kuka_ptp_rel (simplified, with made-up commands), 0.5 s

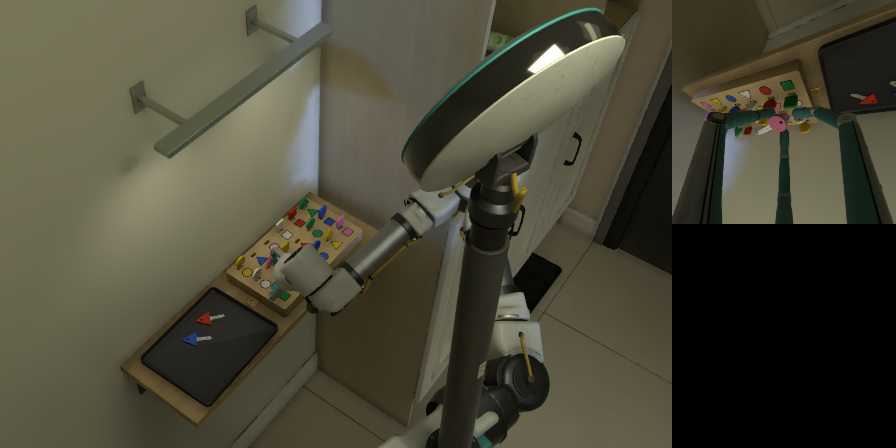R joints 124 31 -113 130 71 -85 45, 596 -86 110, 56 -20 -80, 54 83 17, 31, tips 0 -22 199, 18 10 199, -20 13 199. Torso joints 298. Base. Camera -318 538 1514, 51 -43 -74, -62 -78 3

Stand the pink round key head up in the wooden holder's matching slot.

PTP_REL {A1 -14.25, A2 15.45, A3 4.67, A4 -2.38, A5 -27.85, A6 14.35, A7 41.73}
GRIP(28.0)
SET_torso({t1 1.3})
